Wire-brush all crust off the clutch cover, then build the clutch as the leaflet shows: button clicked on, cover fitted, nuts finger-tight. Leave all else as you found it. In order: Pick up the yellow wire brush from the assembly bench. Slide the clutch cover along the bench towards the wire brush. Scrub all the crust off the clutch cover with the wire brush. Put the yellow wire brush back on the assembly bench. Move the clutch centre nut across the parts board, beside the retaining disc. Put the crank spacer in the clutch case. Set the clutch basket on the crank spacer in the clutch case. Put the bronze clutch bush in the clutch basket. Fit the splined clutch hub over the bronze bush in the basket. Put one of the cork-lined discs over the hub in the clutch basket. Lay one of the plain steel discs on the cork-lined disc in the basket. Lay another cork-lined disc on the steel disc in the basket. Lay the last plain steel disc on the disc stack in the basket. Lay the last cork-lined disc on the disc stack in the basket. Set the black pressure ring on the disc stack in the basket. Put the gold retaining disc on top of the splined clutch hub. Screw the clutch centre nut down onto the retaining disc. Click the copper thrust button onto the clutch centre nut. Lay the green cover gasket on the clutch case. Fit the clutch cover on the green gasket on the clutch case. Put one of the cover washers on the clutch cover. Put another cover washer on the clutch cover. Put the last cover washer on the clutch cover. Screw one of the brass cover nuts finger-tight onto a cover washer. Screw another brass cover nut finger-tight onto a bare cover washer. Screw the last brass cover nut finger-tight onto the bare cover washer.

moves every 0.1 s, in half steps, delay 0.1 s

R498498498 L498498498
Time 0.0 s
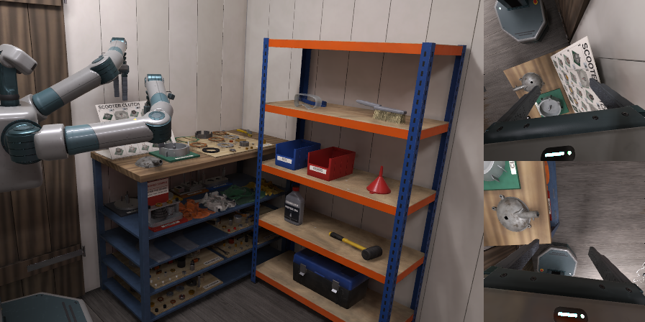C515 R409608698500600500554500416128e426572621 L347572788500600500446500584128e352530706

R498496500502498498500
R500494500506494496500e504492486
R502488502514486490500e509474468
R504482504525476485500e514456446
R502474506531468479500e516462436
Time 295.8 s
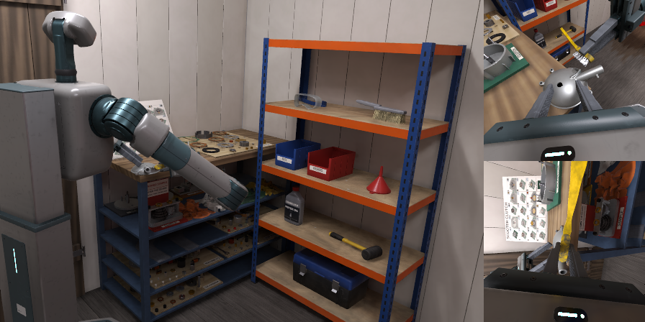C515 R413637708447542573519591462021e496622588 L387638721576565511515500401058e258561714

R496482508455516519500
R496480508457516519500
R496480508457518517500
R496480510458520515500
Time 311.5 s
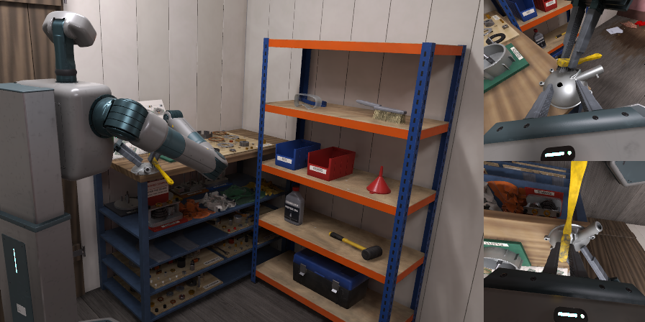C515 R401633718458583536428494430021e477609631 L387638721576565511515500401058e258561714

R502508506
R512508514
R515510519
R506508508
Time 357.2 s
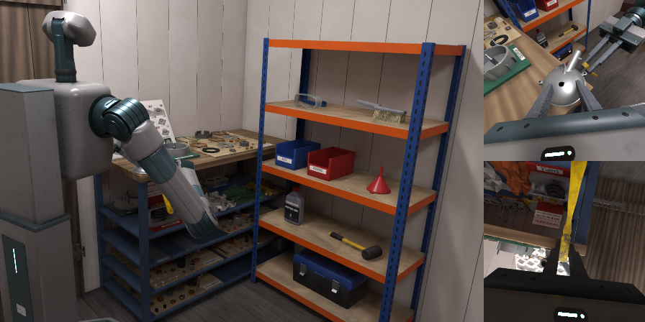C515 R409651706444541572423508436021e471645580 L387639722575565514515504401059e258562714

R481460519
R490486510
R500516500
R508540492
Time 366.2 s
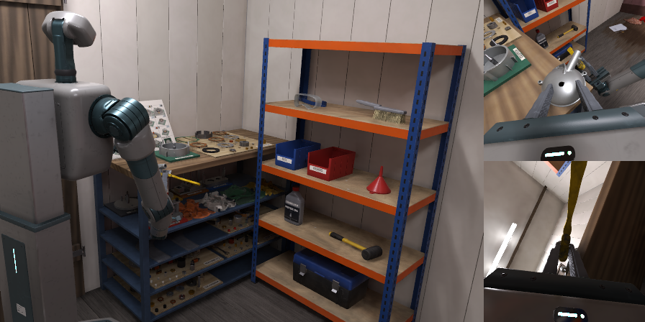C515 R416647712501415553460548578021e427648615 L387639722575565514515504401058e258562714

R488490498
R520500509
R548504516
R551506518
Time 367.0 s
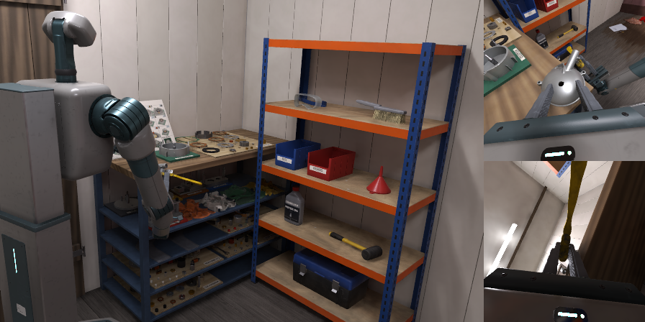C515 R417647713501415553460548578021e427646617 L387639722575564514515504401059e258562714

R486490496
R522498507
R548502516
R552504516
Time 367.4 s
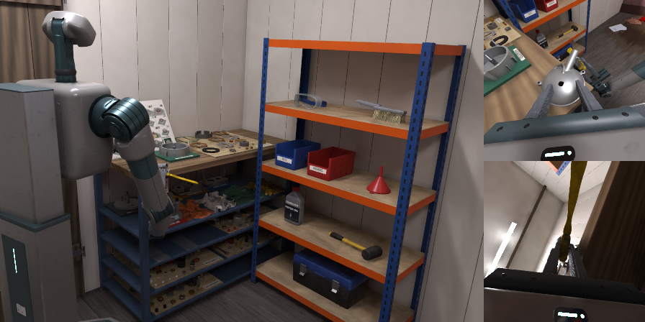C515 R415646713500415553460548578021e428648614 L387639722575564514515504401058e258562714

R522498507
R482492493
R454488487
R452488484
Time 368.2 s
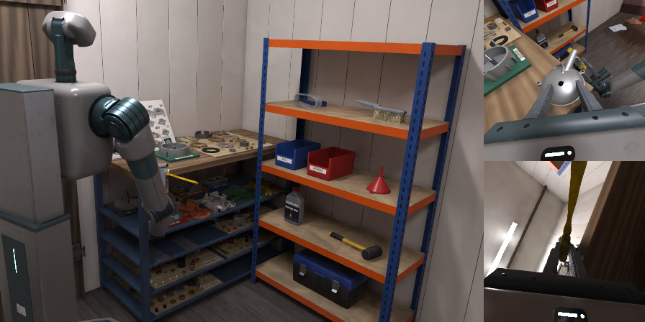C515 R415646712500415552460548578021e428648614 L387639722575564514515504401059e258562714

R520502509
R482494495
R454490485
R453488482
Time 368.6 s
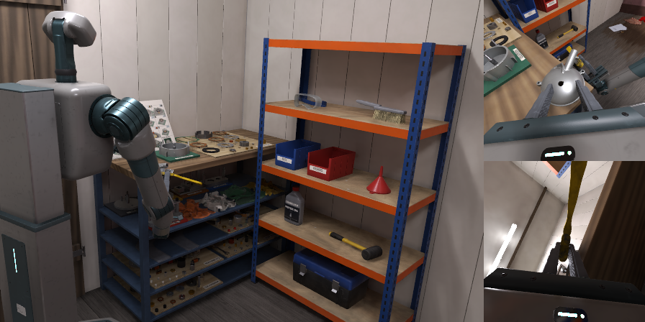C515 R418647713501415553460548578021e427646617 L387639722575564514515504401058e258562714

R482492493
R520500505
R548506514
R552506516
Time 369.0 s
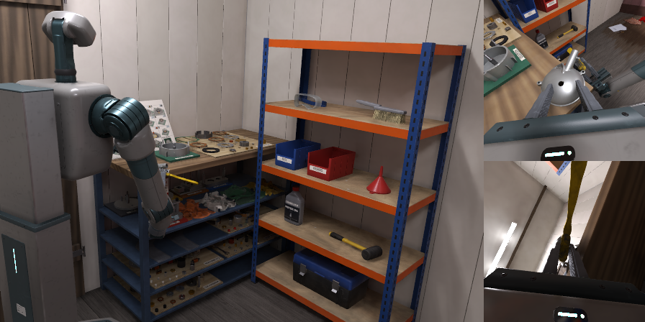C515 R415646712500415553460548578021e428648614 L387639722575564514515504401058e258562714

R520500507
R480494493
R454488485
R452486484
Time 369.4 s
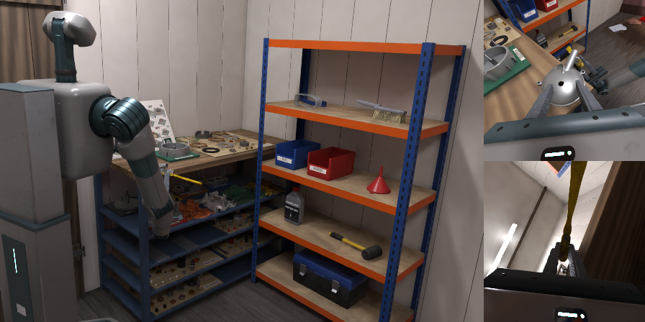C515 R417647713501415553461548578021e427646617 L387639722575564514515504401058e258562714

R484492495
R520500507
R548506514
R552506516
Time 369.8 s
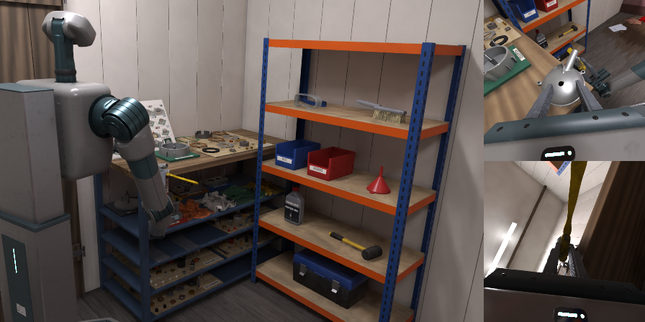C515 R415646713500415553460548578021e428648614 L387639722575564514515504401058e258562714

R520500505
R480494493
R454488485
R452488484
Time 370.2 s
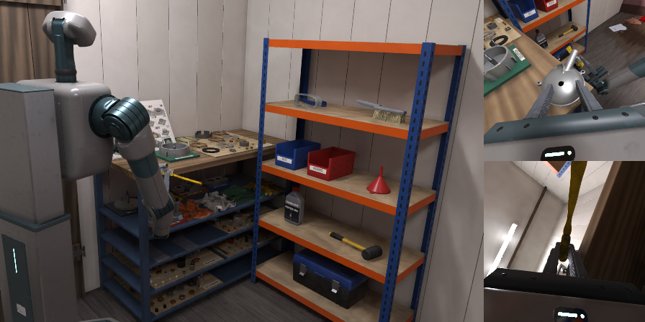C515 R417647713501415553461548578021e428646617 L387639722575564514515504401058e258562714

R484492495
R522500507
R548506516
R550506516
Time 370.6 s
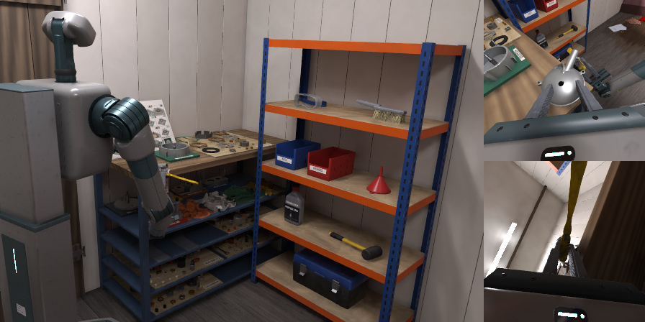C515 R415646713500415553460548578021e428648614 L387639722575564514515504401058e258562714

R518500505
R484494493
R479504483
R491516478
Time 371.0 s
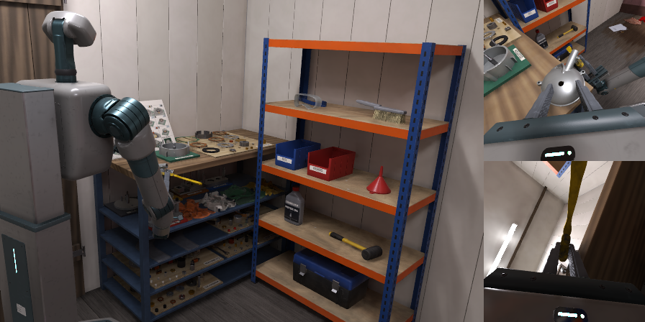C515 R418647713501415552460548578021e428646617 L387639722575564514515504401058e258562714

R511524472
R523526471
R521518479
hold
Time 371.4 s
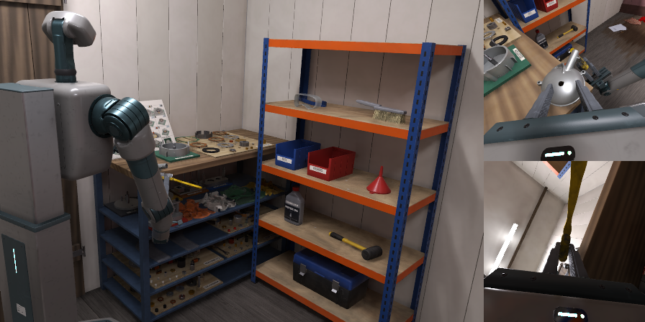C515 R419651708501415553460548578021e427648614 L387639722575564514515504401058e258562714

hold
hold
R504500498496496500500 L498518490
R506500498490490500500 L496504490
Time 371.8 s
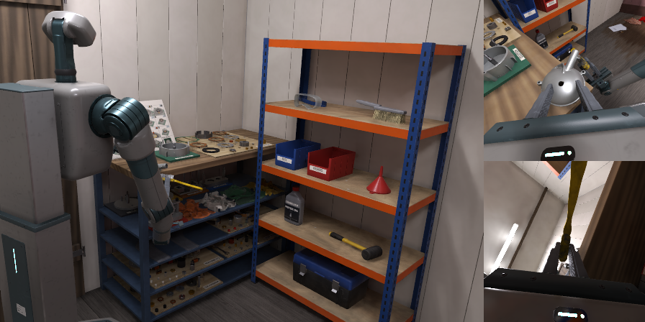C515 R420652708501415553460548578021e427648614 L387639722575564514515504401058e258562714

R510500494482482501500 L494480490486496508500
R512496490476472501500 L496458488480488507492
R514494486470466501500 L506452490470474509500
R515496484466464503500 L514468490458460513500
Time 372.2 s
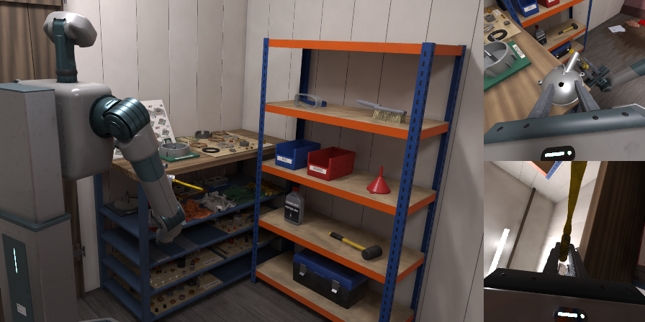C515 R422652708495422562451556566021e440651603 L386634721573568512520496402050e258558714

R515500484464464505500 L522488493447450516500
R514500486462464505500 L526498495445442518500
R516500487462466505500 L528500495445438518500
R516500487460468507500 L528500493449434518500
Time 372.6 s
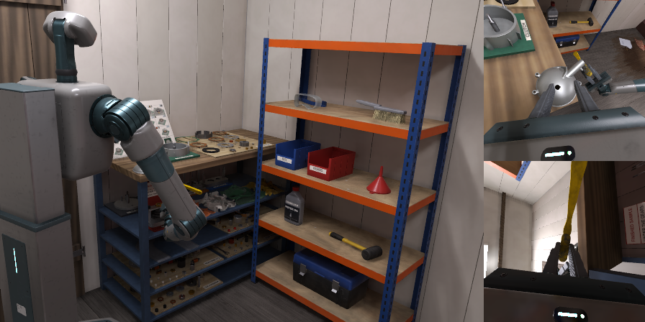C515 R424652706481438576437567539021e460649588 L390632720562578510551470419050e266555718

R515502484460470509500 L526500495451432520500
R515500484460470511500 L526502493455430521500
R517500483458472511500 L528502495457428521500
R519502483458474511500 L528502493459428521500e591458523
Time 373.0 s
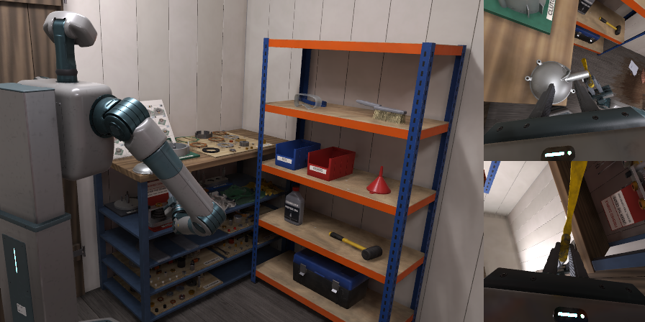C515 R427652703469458585428569508021e478641579 L395633720548587508582459460050e279555723

R517502483456476511500 L526500495463426521500e595454519
R517500485456478511500 L526498495467424521500e594464515
R515498484454480510500 L524500495471422523500e588486513
R514494486454484510500e558436486 L524500495473422523500e590488509
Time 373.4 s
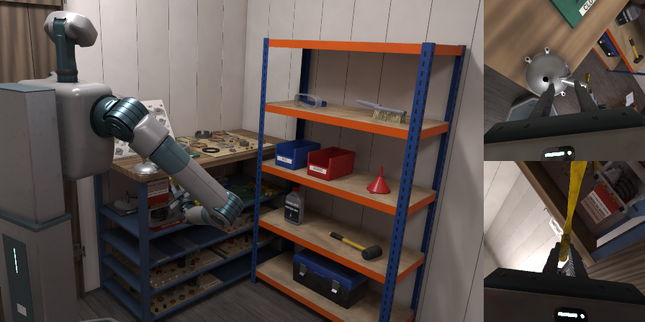C515 R430653701458480589424562478021e492630574 L400633719533594505594467512050e294549727

R512492490454486510500e554438490 L524498495477420523500e590488505
R512488490452488510500e550442496 L526498493479420523500e590490501
R512484490452488510500e548436502 L526496495483420523500e590488501
R510486490452490510500e542434507 L524500495487420524500e588490495
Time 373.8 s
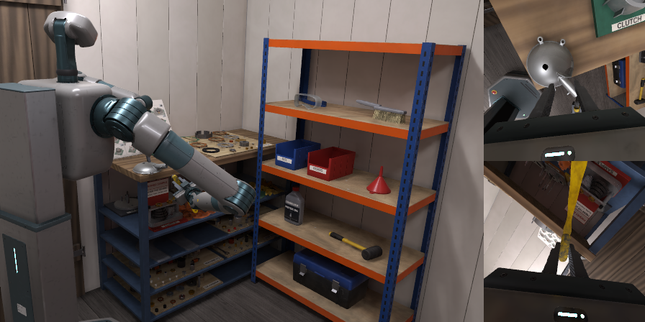C515 R433651699451504587423546455021e502619571 L405633718516599503578485560050e310546728

R510486490452492510500e536440511 L520506495491426522500e582496497
R508486490450496508500e530448511 L518514495493438518500e570504492
R512486490452498506500e524458511 L510528496496458512500
R508484490456498507500e519460519 L504538498498476508500
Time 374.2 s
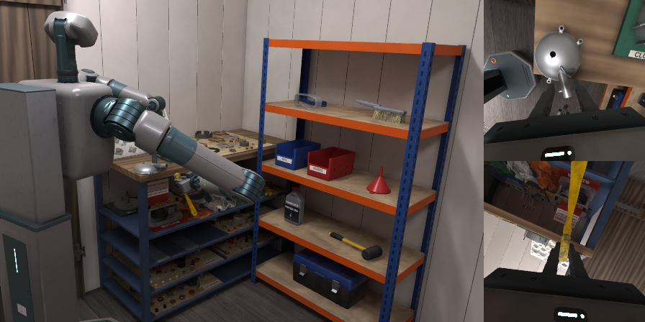C515 R435649698447528580423524441021e509609571 L409635718502600501546498589050e325545727

R504488490466498507500e515464521 L500542500
R500490492476498503500 L498538500
L498530498
R498496498494500500500 L498520498
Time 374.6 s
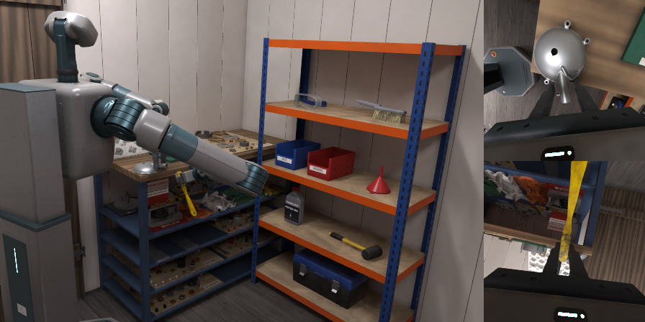C515 R437648696445542572423509436021e512602573 L410642718499600500539500592050e329549727

hold
L498502498500500498460
L498498498500500498460
L498498498500500500465
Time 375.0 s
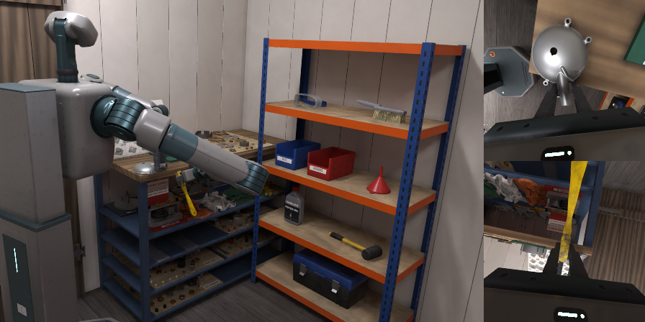C515 R437648696445543572423508436021e512602574 L410644718500600500539500592026e329550727

hold
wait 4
R494496498
hold
hold
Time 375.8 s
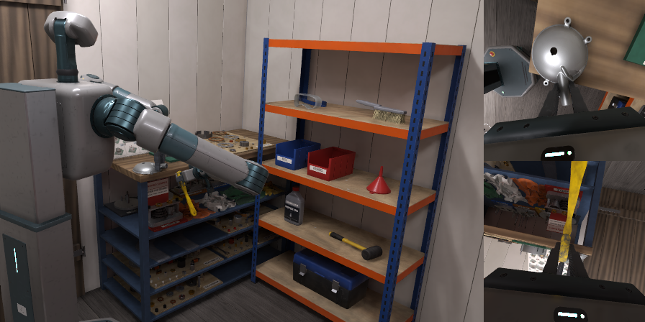C515 R437647696445543572423508436021e512602574 L410644718500600500539500592026e329551727

hold
R496492504498496498500 L494498494500506500500
R496484510496492496500 L490498486500516500500
R497472520492484492500 L483498471500530500500
R497460526488478488500 L475498461500544500500
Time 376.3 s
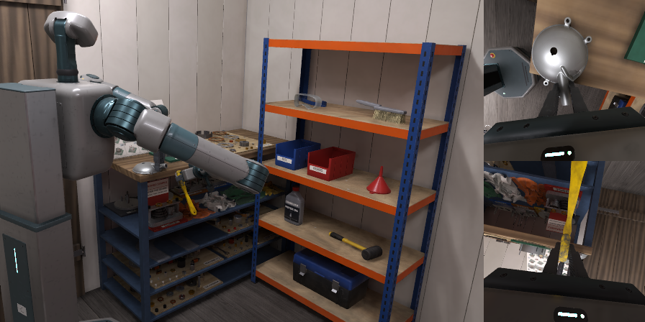C515 R436647697444544570425508435021e512600575 L409644717500600500543500590026e329550727

R497448532486472486500 L469498457500554500500
R495444534485468483500 L467498459500558500500
R489442532485466483500 L467498465500560500500
R481442529484466485500 L467498469500560500500
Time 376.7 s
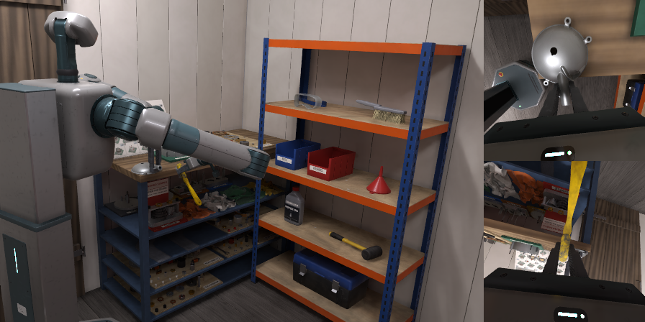C515 R437639703438554557437508423021e514592587 L405644710500600500569500573026e326550728

R471442525484466485500 L467498477500558500500e482492501
R465444523484468487500 L469498481500554500500
R461448521486468488500 L474498487500542500500
R463452519486470490500 L482498491500528500500
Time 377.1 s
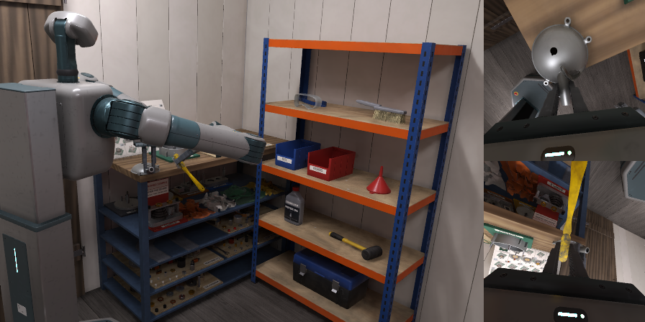C515 R432629708433564537456505411021e510583604 L399644705500600500590500543026e322549728

R472462513490476492500 L490498496500514500500
R482472507492484494500
R490484502
hold
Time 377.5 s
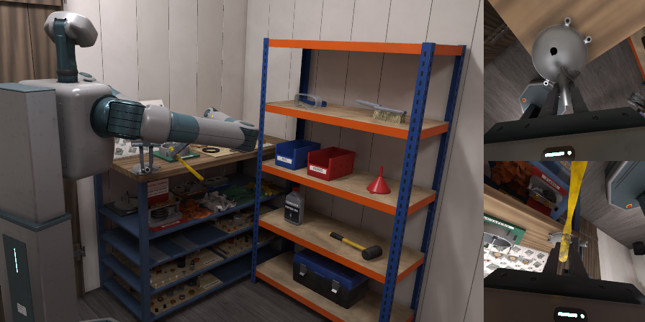C515 R427622711432570521471500404021e505577617 L397644704500600500595500530026e320549728

hold
hold
L498498498500500500520
hold
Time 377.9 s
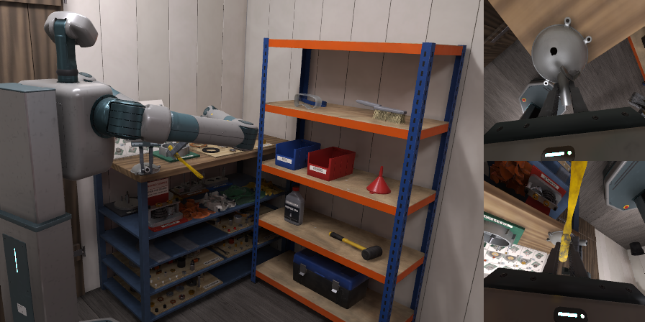C515 R426621711432571520472500404021e504576618 L397644704500600500595500531029e320549728

hold
hold
L500492498
L500480498
L498460500502504498500
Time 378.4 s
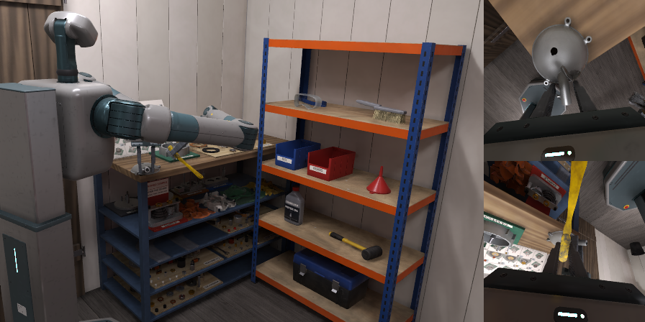C515 R426621711432571520471500404021e504576618 L397643704500600500595500531046e320549728

L496444502502510496500
L492442508504524488512
L490458514507544480500
L485476520511562472500e416498499
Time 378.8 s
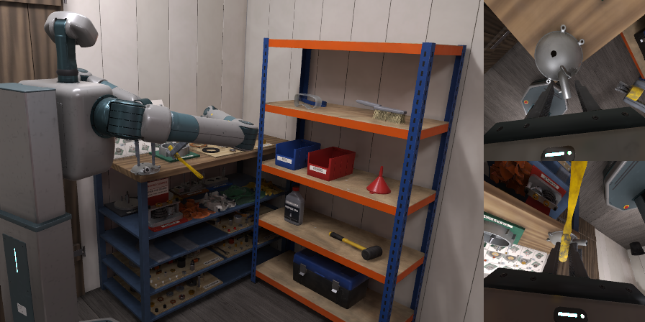C515 R427621711432571520471500404021e504576618 L396634705505600501598495521058e316544728

L481488523517572469500
L479494523521576467500
L481494523525576465500
L481494525529574465500e391526480
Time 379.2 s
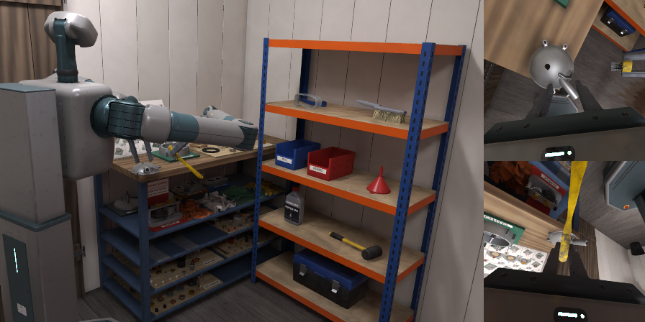C515 R426621711432571520471500404021e504576618 L393633709526596505594476475058e299545727

Re498494504 L481492523533572467500e393522474
L481494523539572467500e395522473
L481492523543570469500
L479494523547566470500
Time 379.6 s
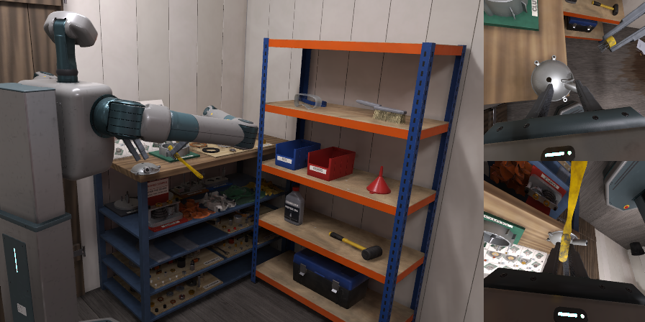C515 R426621711432571520471500404021e504575618 L390632714548587508566470431058e279549723

L479492523551564470500
L481496521551558472500
L487504520547550474500
L494520514537536481500
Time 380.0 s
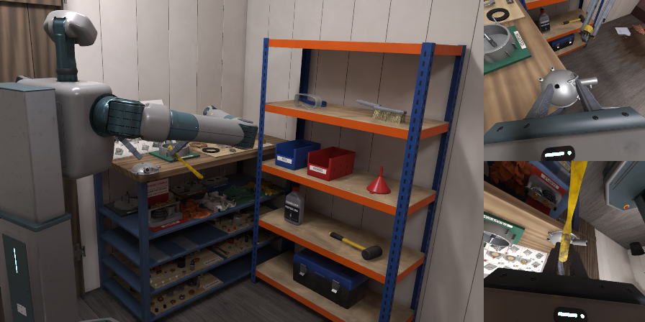C515 R426621711432571520471500404021e504575618 L387631719567574511529488405058e262554716

L502538508522522489500e492528496
L506544502510510494500e510528504
L506544498e514528506
L504532498e510524504
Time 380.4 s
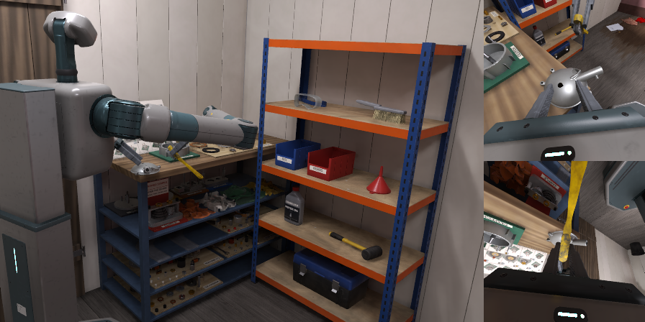C515 R426621711432571520471500404021e504575618 L387638721573567510515499401058e258559714

L500522498e508514504
L498524498
L498526498
hold
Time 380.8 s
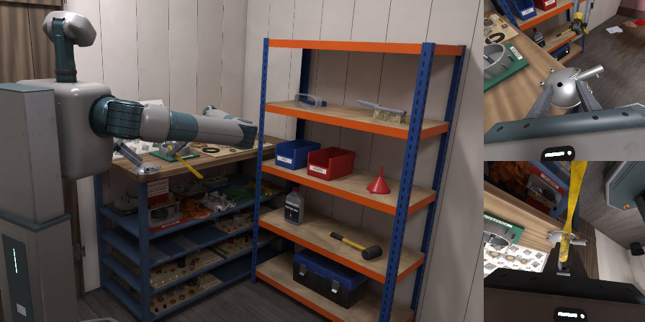C515 R426621711432571520471500404021e504576619 L387638721575565511514499401058e258562714

hold
hold
R492502502492504494500
R482508505482508485500
R470514509471510477500
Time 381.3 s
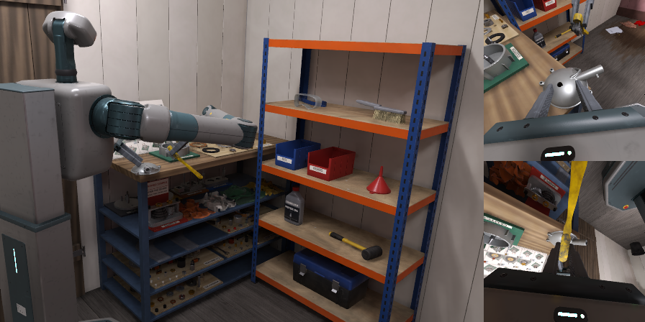C515 R425621711434572519470498405021e504575619 L387638721575565511514499401058e258562714

R466518511465514473500
R462518509461516471500
R462518509459516471500
R460516507459516471500
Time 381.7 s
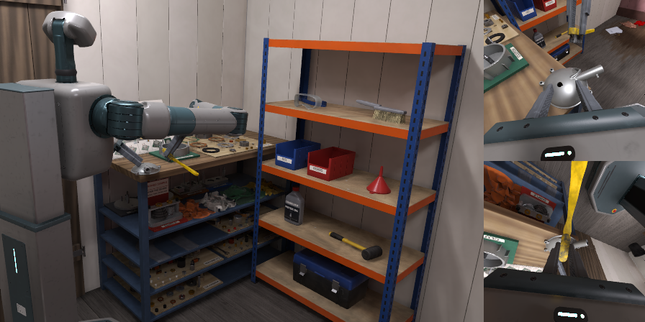C515 R419625713448585506461483410021e496567632 L387638721575565511514499401058e258562714

R460516507459516469500
R460514507461516469500
R462516507463516471500
R466526501471512477500
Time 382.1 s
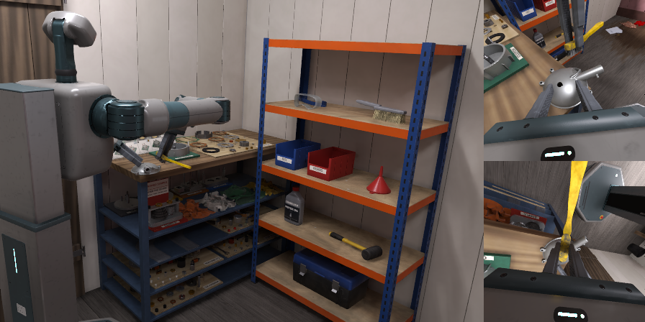C515 R411628714465593487447469421021e480559647 L387638721576565511514499401058e258562714

R470538495479508483500
R480540491
R484532495
R476518511
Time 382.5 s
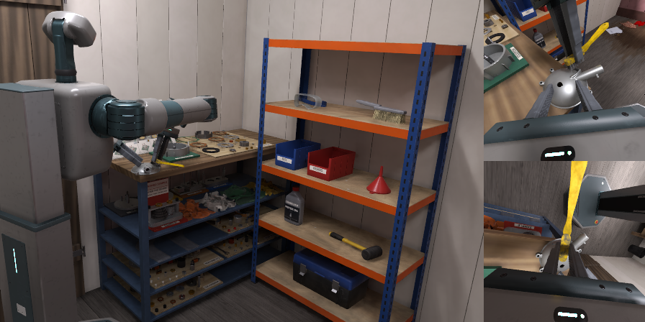C515 R406634713473594477440465428021e467559656 L387638721576565511514499401058e258562714

R465504525
R484506509
R517512481
R545514455
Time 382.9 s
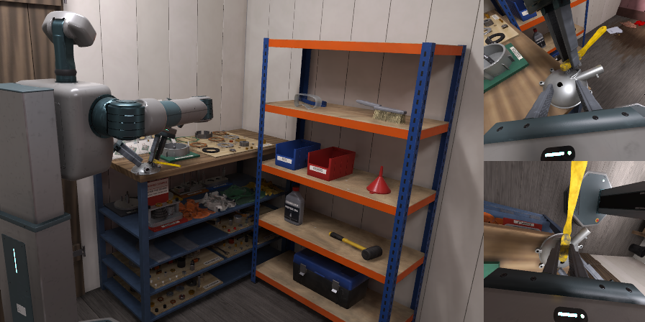C515 R402634716472594478440466427021e462560658 L387638721576565511514499401058e258562714

R556514450
R521508481
R479498517
R449494542
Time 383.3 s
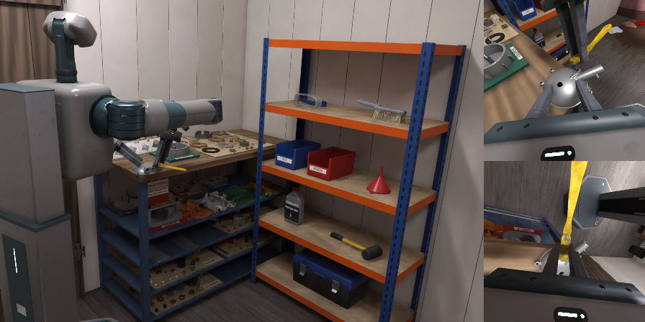C515 R409636710472593478440465428021e472561653 L387638721575565511515499401058e258562713

R449496544
R475506515500500500500
R519512481e520500491
R547516456e557500470
